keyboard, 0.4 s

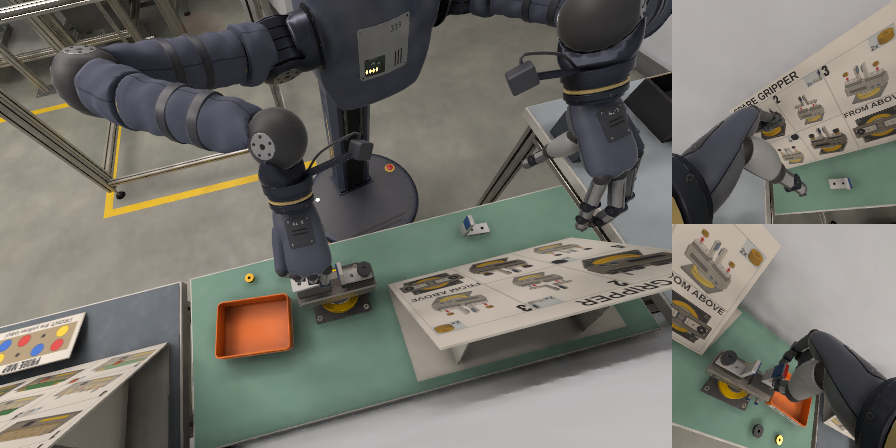R -68 476 152, -6 100 -1, 23 0 -97, 9, tips 15 30 124, 17 63 125, 6 45 63, -10 43 56, -22 42 51. L 292 411 242, 0 100 0, -42 0 91, 96, tips 15 12 123, 21 -106 124, 4 -106 125, -13 -107 122, -28 -104 102. Camera 668, -8 90 44, 100 8 0

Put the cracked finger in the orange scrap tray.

R> a66 f12 s27 x9
